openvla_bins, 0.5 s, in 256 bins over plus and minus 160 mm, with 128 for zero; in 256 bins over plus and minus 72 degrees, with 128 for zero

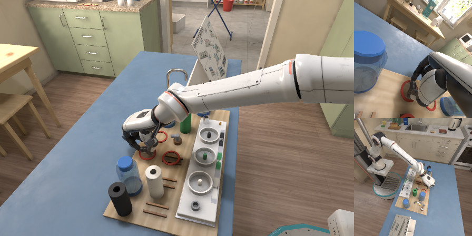R -127 115 754, -1 74 68, -87 -35 36, 0, tips 25 56 154, 27 78 156, 9 64 89, -14 61 79, -31 59 72. Base. Camera 606, -2 -75 -66

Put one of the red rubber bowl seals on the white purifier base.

176 92 112 133 114 130 0 128 128 128 128 128 128 128 128 128 128 128 128 128 128 128 128 128 128
